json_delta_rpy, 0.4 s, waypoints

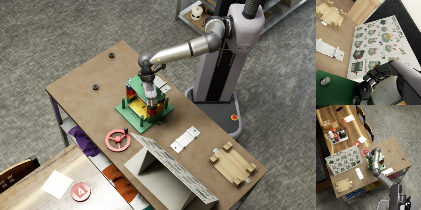R 454 -485 197, -1 0 -100, 98 18 -1, 34, tips 13 16 105, 18 62 105, 3 62 105, -10 63 102. Base. Camera 1411 -587 1646, -54 7 -84, 5 100 6

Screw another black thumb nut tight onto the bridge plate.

{"arm": {"position": {"x": -2.0, "y": 0.1, "z": 0.0}, "rotation": {"roll": 0.3, "pitch": -0.4, "yaw": 11.0}, "grip": 0.40, "thumb": {"thumb_x": -0.2, "thumb_y": -0.4, "thumb_z": 0.0}, "index": {"index_x": 0.2, "index_y": -0.4, "index_z": -0.5}, "middle": {"middle_x": 0.3, "middle_y": 0.0, "middle_z": -0.4}, "ring": {"ring_x": 0.0, "ring_y": 0.1, "ring_z": 0.0}}, "base": {"forward": 0.2, "left": 0.2, "turn_left": 0.0}}
